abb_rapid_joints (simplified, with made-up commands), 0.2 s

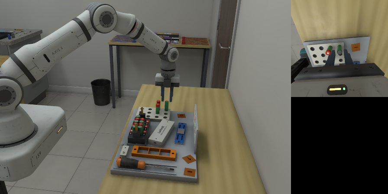R joints -44 57 68 0 55 134, 548 473 901, 0 -1 -100, 100 1 0, 28. Torso joints 548. Base. Camera 613 -664 1440, -13 90 -42, 99 15 0
MoveAbsJ [-44.2,56.8,68.2,-0.3,55.2,133.9], v10, fine, tool0;
g_MoveTo 27.7;
Set_torso [548.2];
Set_base [0.0,0.0,0.0];

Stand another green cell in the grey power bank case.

MoveAbsJ [-44.1,57.2,68.6,-0.3,54.5,133.9], v40, fine, tool0;
